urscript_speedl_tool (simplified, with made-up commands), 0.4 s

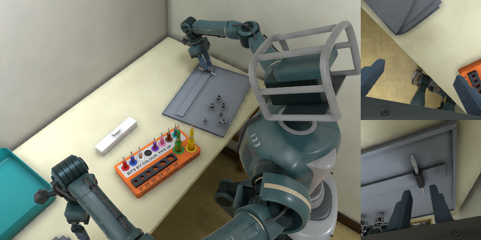R 134 1003 1217, 43 87 -26, 51 0 86, 29. L -230 809 371, 0 100 0, 4 0 100, 110. Base. Camera 1060, 0 76 66, 100 -1 0

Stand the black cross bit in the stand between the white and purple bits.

right: speedl(in_tool([0.018, 0.003, 0.028, 0.02, 0.00, 0.04]), a=5)
right: rq_move(189)
left: speedl(in_tool([0.000, 0.000, 0.000, 0.00, 0.00, 0.00]), a=5)
left: rq_move(0)
set_base([0.000, 0.000, 0.000])
